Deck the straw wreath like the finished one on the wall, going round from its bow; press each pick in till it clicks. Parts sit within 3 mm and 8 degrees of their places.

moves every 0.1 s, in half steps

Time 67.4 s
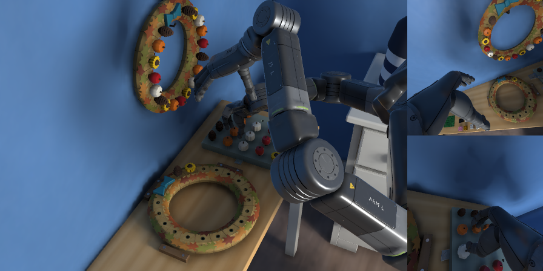C541 R514762558497600500453499588042t514518624i524575626m506575625r490540566l478539559e593733570 L503665476500600500597500476096t515512623i521394624m504394625r487393622l472396602e535652399

R581502567500528497500e568478531
R577504562499528496500
R569506553500524497500
R554510543500518497500
R534514526
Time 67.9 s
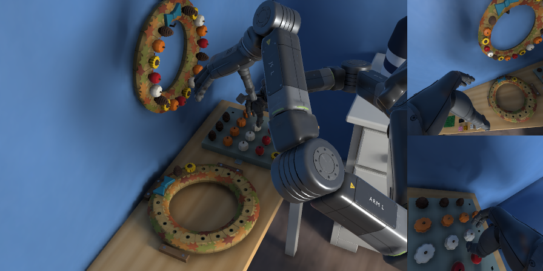C541 R530764572499600500471500596042t514518624i524575626m506575625r490540566l478539559e610728577 L503665476500600500597500476096t515512623i521394624m504394625r487393622l472396602e534652399

R514514509
R506508500
hold
hold
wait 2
R499502499
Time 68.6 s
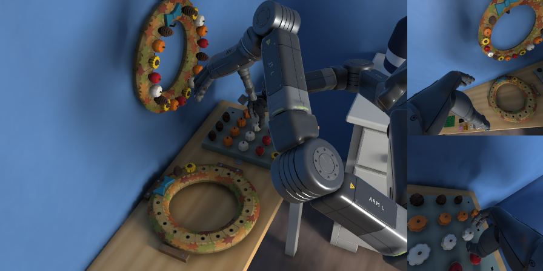C541 R532767574500600500472500596042t514518624i524575626m506575625r490540566l478539559e613728577 L503665476500600500597500476096t515512623i521394624m504394625r487393622l472396602e534652399

R499510499500502500500
R499520499
R499524499t501502500i499496499m500498500
R500520500t501505500i499494499m500496500
R501514499i500494500m500496500
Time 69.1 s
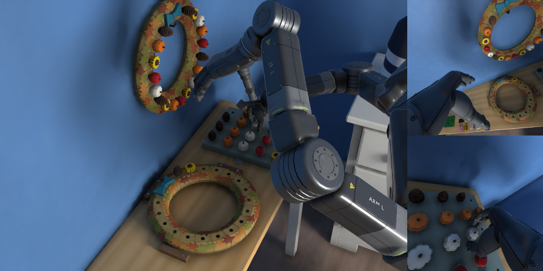C541 R531772574500600500473500596036t515521624i523571625m506573625r490540566l478539559e612730577 L503665476500600500597500476096t515512623i521394624m504394625r487393622l472396602e534652399

Rt500504500m500496500
Rt500503500i500496500m500496500
Rt500503500i500495500m500496500
R501496499t500503500i500495500m500496500
R501484499t500499500i500501500m500495500
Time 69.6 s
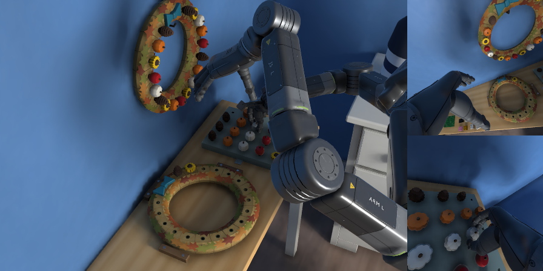C541 R531773574500600500473500596029t515523624i524566626m506568625r490540566l478539559e613730577 L503665476500600500597500476096t515512623i521394624m504394625r487393622l472396602e534652399

R500470497t500505499i499497499m500498499
R496450493500498500500t501516497i499492498m500494498r500500498l501500498
R489436485500494500500t502526492i498487496m500491495r500500497
R472438469501490501500t502520495i499490497m500492497l501500497
R453454451500488500500t502521495i498489497m499490497r500500497
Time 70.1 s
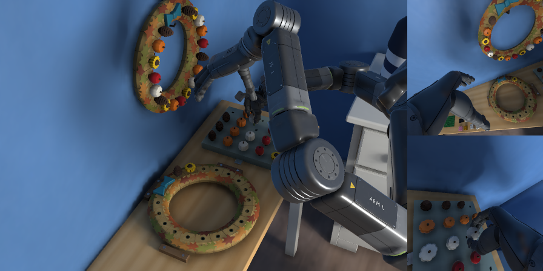C541 R527760570499600500468500595026t515525624i524565625m506567625r491540563l479539557e608729576 L503665476500600500597500476096t515512623i521394624m504394625r487393622l472396602e534652399

R437472436501486499500t502520494i498488497r500500497l500500498e422510476
R428484425501484499500t502521494l500500498e415510468
R425492422500484500500t502522493m500489496r500500497l500500498e416512463
R425498419500484500500i498487496l500501498e419514457
R425500422501486501500t502523493r499500497l500501498e423510453
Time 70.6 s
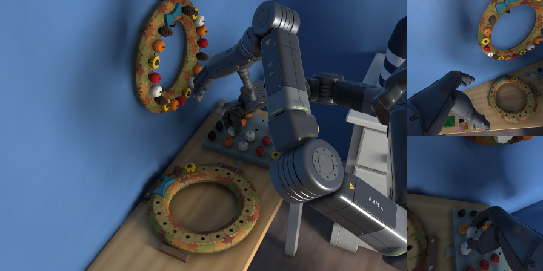C541 R510757552501600500456500590025t515526624i524565626m506567625r491540559l479540554e587732567 L503665476500600500597500476096t515512623i521394624m504394625r487393622l472396602e534652399

R424500421500484503500r499501498l500501498e425506449
R426504421499484501500t502524492l500501498e429504448
R428504422500484500500i498486495m500488495r500501499e432500445
R432506430501486501500t503525492r500501499
R442510439501488501500t503527491i498484495m500487495r500501499l500501499
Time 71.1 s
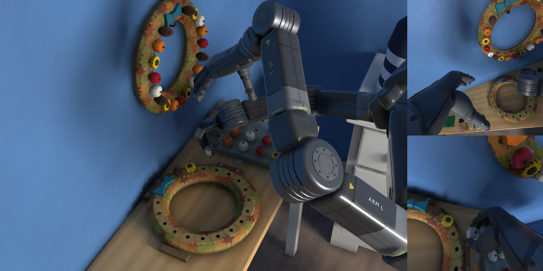C541 R489759531500600500443500582025t515525624i523565625m506566625r490541557l478541552e568732553 L503665476500600500597500476096t515512623i521394624m504394625r487393622l472396602e535652399

R463514458500492503500i498485495r500501499
R481514476r500502499
R495510491
R500502497500500500500
hold
hold
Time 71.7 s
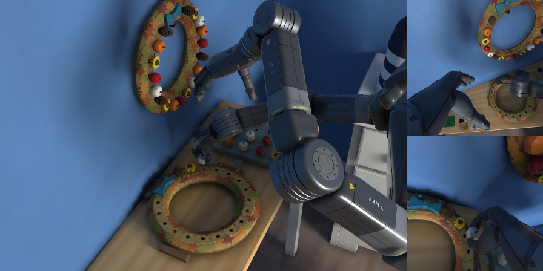C541 R485762526500600500441500581025t515526624i524565625m506566625r490543556l478542551e564733548 L503665476500600500597500476096t515512623i521394624m504394625r487393622l472396602e535652399

R500500497
R499502496
R497506494
R499508496
R502510496
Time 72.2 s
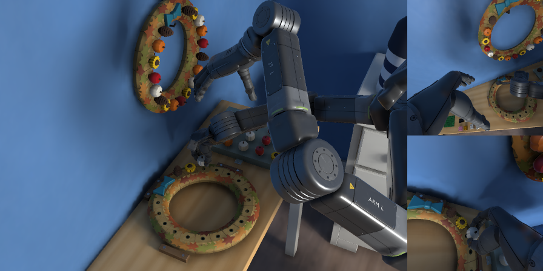C541 R484764526500600500441500581025t515526624i524565625m506566625r490543556l478542551e564734547 L503665476500600500597500476096t515512623i521394624m504394625r487393622l472396602e535652399

R503508497
R501508499
R501508499
R501510499
R501510499
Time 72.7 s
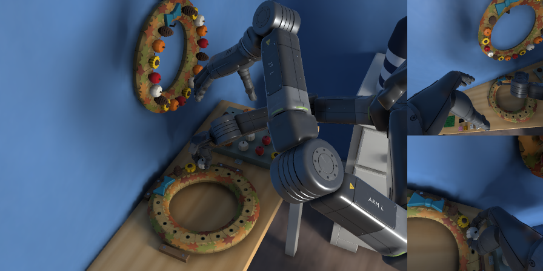C541 R485767525500600500441500581025t515526624i524565625m506566625r490543556l478542551e565735547 L503665476500600500597500476096t515512623i521394624m504394625r487393622l472396602e535652399

R501510499
R501508499
R501508499
R500508497
R500512497
